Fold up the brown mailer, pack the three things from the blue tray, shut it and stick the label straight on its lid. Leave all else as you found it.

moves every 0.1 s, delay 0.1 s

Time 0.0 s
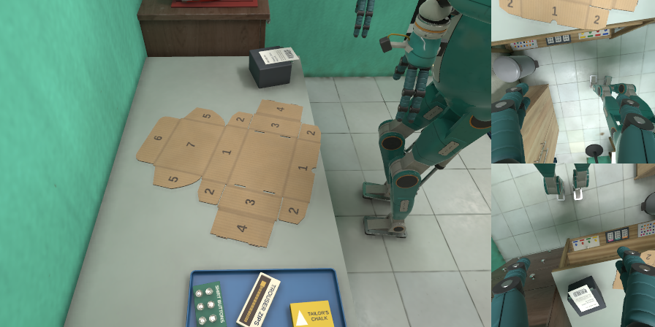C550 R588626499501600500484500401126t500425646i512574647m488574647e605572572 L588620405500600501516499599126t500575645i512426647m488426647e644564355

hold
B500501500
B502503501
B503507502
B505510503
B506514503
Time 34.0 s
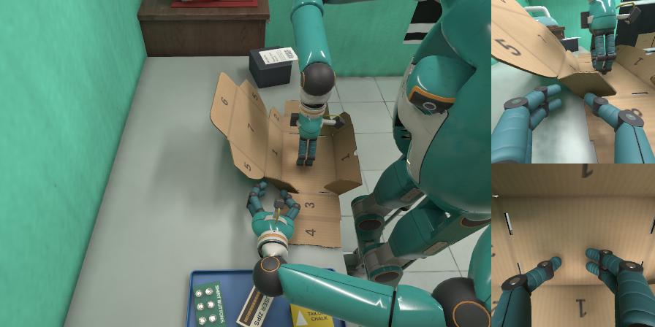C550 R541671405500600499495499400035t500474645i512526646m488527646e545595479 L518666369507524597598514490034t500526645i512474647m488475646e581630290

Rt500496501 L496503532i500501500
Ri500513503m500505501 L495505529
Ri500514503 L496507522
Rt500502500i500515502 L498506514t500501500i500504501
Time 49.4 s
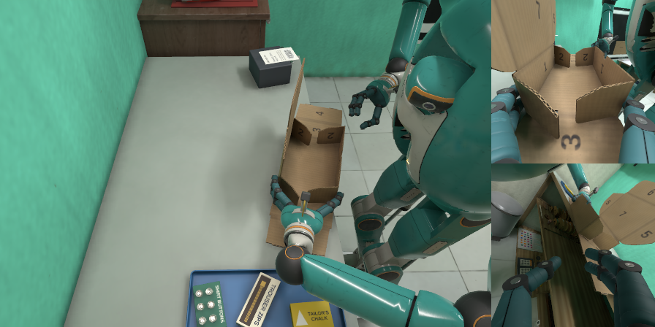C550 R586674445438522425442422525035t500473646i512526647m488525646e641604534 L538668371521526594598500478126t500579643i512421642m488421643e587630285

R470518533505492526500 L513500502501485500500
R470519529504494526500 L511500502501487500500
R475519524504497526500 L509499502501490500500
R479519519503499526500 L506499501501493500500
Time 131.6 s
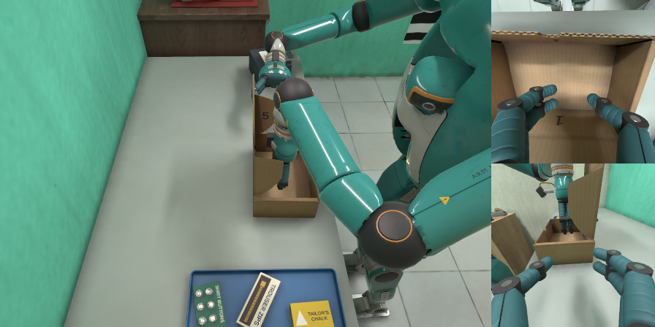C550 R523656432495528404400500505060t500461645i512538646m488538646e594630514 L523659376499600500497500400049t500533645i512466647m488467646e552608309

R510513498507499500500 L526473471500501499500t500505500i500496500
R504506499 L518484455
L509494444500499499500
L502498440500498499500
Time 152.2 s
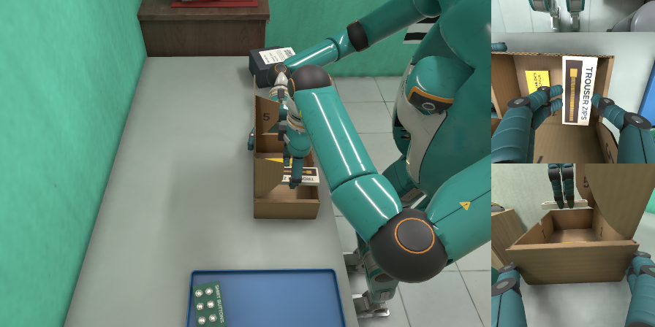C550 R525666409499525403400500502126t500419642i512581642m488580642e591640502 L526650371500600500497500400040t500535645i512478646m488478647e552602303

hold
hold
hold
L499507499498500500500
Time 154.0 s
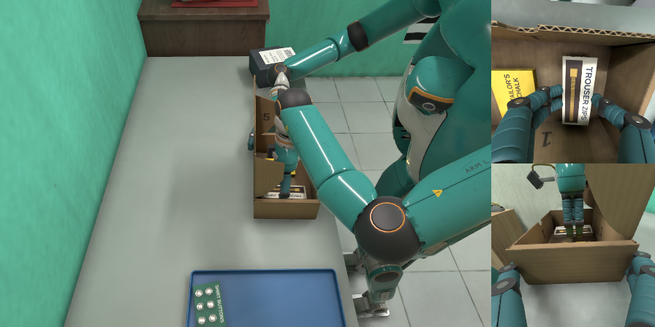C550 R525666409499525403400500502126t500419642i512581642m488580642e591640502 L523669371499599486499486401040t500535645i512478647m488478647e551608312

L503485502504500500500t500502500i500498500m500498500
L508472502508500499500t500503500i500497500m500497500e501488486
L514461500510500499500t500504500i500496500m500496500
L520461489507500500500t500504500i500490500m500489500
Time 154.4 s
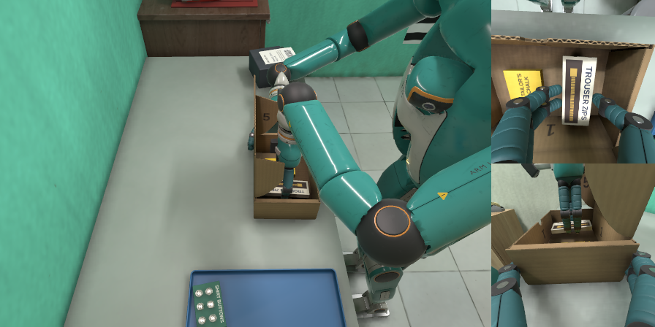C550 R525666409499525403400500501126t500419642i512581642m488580642e591640502 L524662372500600493499493400045t500537645i512476647m488476647e551606308

L523470474504500500500t500501500
L517482458t500498500m500493499
L509491445500499499500t500495500
L501498440499497499500t500496500
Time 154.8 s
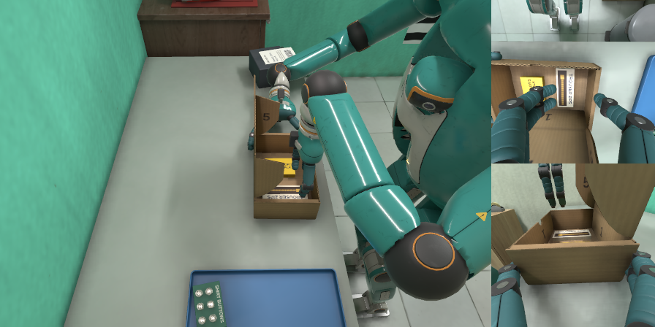C550 R525666409499525403400500502126t500419642i512581642m488580642e591640502 L533649363499600500499500400056t500540645i512467647m488466647e557600294

L492501441499496499500
L479503447500495499500
L467504453500495500500
L457506459499495500500
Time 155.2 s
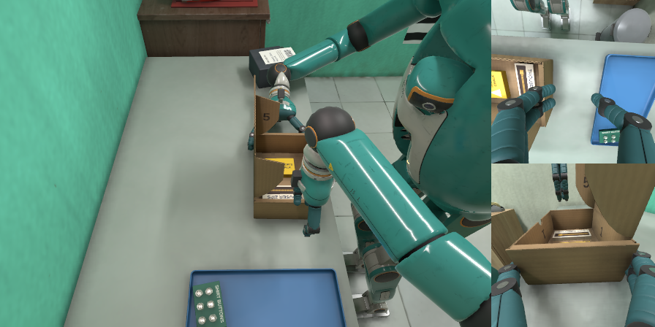C550 R526666409498525403400500502126t500419642i512581642m488580642e591640502 L530648338500600500504500400053t500536645i512466647m488465646e570595277

L451507463499495500500
L449508466499495500500
L448508465499495501500
L448508465499495501500
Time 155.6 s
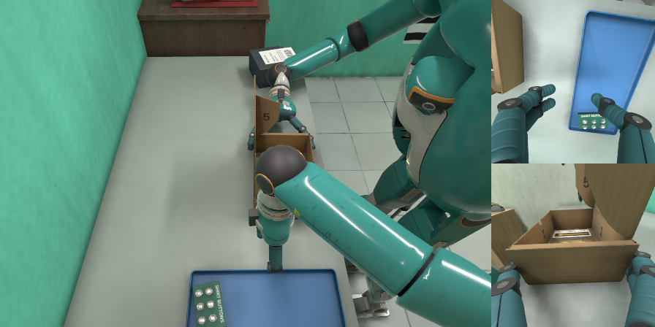C550 R525666409498525403400500502126t500419642i512581642m488580642e591640502 L510651321501600501512500401053t500536645i512466647m488465646e569594278

L449509465499495500500
L455512470499496500500
L464516477499496501500
L479517487
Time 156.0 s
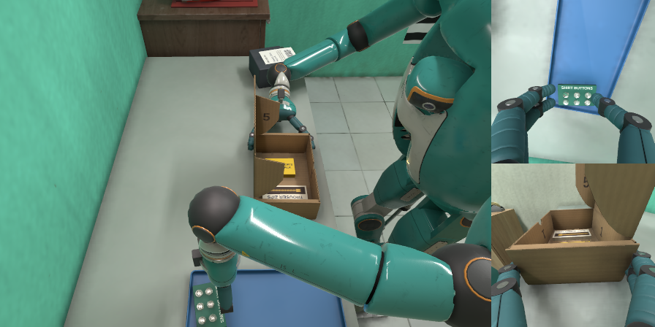C550 R525666409498526403400500502126t500419642i512581642m488580642e591640502 L490655307501600501519501402053t500536645i512466647m488465646e560595287

L490515494
L497508499
hold
L500500501499500500500
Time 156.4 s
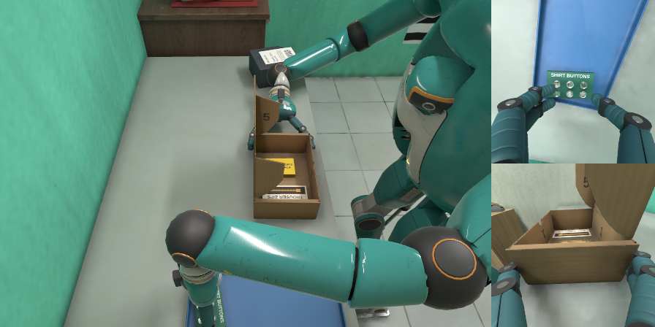C550 R525666409498526403400500502126t500419642i512581642m488580642e591640502 L484661303500600501521501402053t500536645i512466647m488465646e557597292

hold
Lt500504500i500495499m500496500
Lt500512500i500487499m500487500
Lt500520500i500479500m500479500
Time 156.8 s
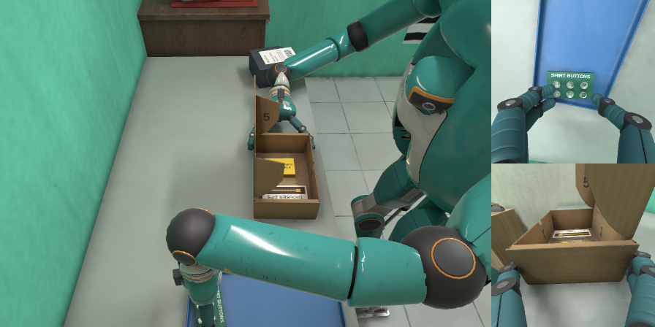C550 R525666409498525403400500502126t500419642i512581642m488580642e591640502 L484661303500600500521500402054t500536645i512465647m488465646e557597293

Lt500520500i500480500m500479500
Li500486500m500486500
hold
hold
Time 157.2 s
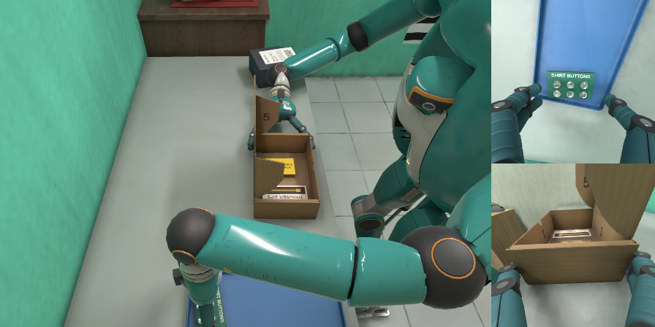C550 R525666409498525403400500502126t500419642i512581642m488580642e591640502 L484661303500600500521500402097t500557646i512444647m488443647e557597293

hold
hold
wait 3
L500501500
L500503500
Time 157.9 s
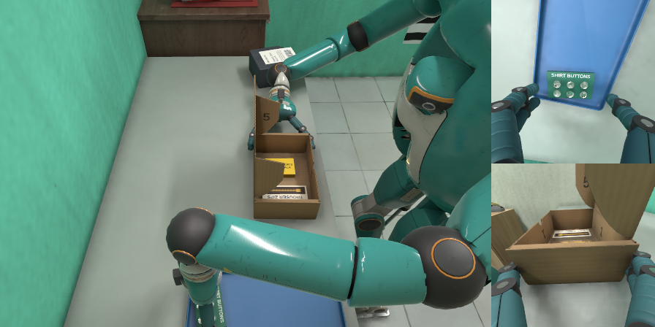C550 R525666409498525403400500502126t500419642i512581642m488580642e591640502 L484661303500600500521500402101t500559646i512441647m488441647e557597293

L500507500
L500512501500499500500
L500515501
L500513500
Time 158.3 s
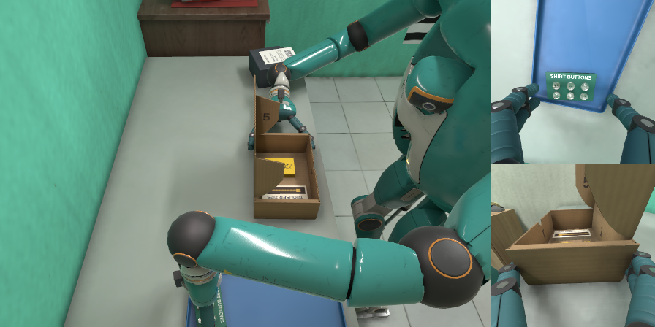C550 R525666409498525403400500502126t500419642i512581642m488580642e591640502 L484663303500600500521500402101t500559646i512441647m488441647e557598293

L500509501
L500504501
L500501500
hold
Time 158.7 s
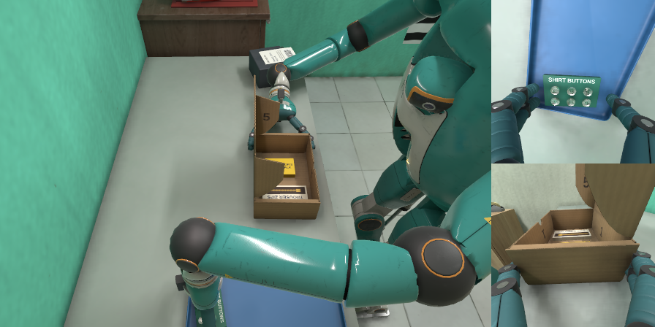C550 R525666409498525403400500502126t500419642i512581642m488580642e591640502 L484668303500600500522500402101t500559646i512441647m488441647e557600294

hold
L500501500
L500503500
L500505500
L500505500
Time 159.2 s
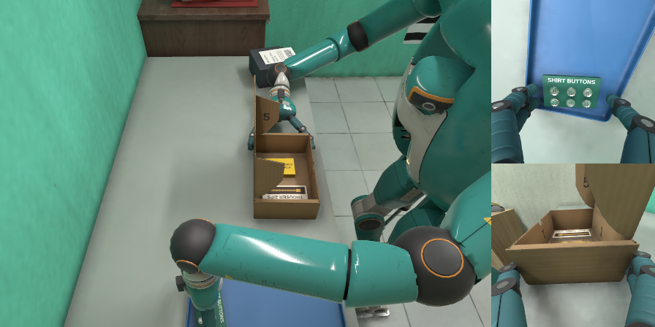C550 R525666409498525403400500502126t500419642i512581642m488580642e591640502 L484668303500600500522500402101t500559646i512441647m488441647e557600295

L500505500
L500505500
L500505500
L500500500
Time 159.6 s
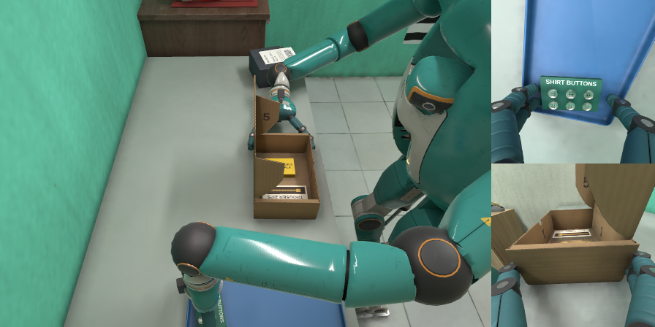C550 R525666409498525403400500502126t500419642i512581642m488580642e591640502 L484670303500600500522500402101t500559646i512441647m488441647e557601295

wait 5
Lt500499500i500501500
Lt500494500i500505500m500504500
L500500501
Lt500496500i500505500m500504500
